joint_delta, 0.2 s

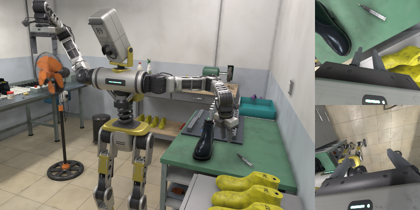R joints 16 143 19 97 -30 111 -160, 251 -315 517, 0 0 -100, 0 -100 0, 110. L joints 89 120 -90 107 -100 99 122, 151 600 164, -22 12 -97, 69 72 -6, 30. Torso joints 476. Base. Camera 1253 594 624, -92 -28 -28, -31 95 4

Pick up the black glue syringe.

R500500500501500499500500 L491499495450504500548500
